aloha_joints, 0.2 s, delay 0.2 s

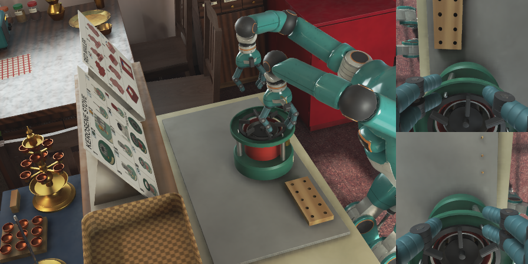R joints 124 92 -66 103 113 -109 -135, 456 -329 268, -2 0 -100, -100 2 2, 45, tips 0 -31 146, 12 31 147, -12 31 146. L joints 155 35 -96 80 -50 88 71, 454 -62 269, -4 0 -100, 100 -2 -4, 46, tips 0 32 145, 12 -31 147, -12 -31 147. Torso joints 357. Base. Camera 943 1159 1245, -14 -79 -60, -96 26 -11
[2.701, 0.613, -1.673, 1.399, -0.865, 1.531, 1.240, 0.36, 0.000, 0.032, 0.145, 0.012, -0.031, 0.147, -0.012, -0.031, 0.147, 2.165, 1.613, -1.156, 1.803, 1.970, -1.907, -2.350, 0.36, 0.000, -0.031, 0.146, 0.012, 0.031, 0.147, -0.012, 0.031, 0.146, 0.357, 0.000, 0.000, 0.000]

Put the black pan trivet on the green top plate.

[2.686, 0.865, -1.629, 1.656, -0.921, 1.553, 1.273, 0.36, 0.000, 0.032, 0.145, 0.012, -0.031, 0.147, -0.012, -0.031, 0.147, 2.123, 1.766, -1.142, 1.724, 1.922, -1.934, -2.590, 0.36, 0.000, -0.031, 0.145, 0.012, 0.031, 0.146, -0.012, 0.031, 0.146, 0.357, 0.000, 0.000, 0.000]
